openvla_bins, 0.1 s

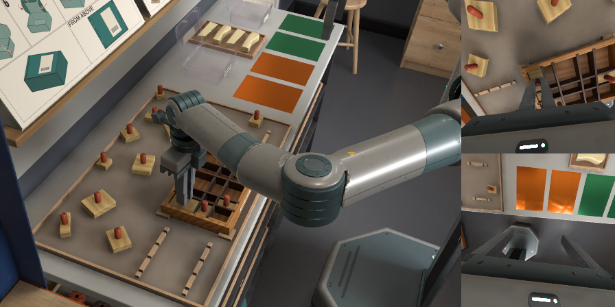R 301 -380 1506, -8 74 66, 40 -58 70, 128. L -110 103 1220, -8 75 66, 52 -54 67, 14. Base. Camera 953, 8 -74 -66

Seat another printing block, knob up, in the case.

128 128 128 128 128 128 255 128 128 128 128 128 128 1 128 128 128
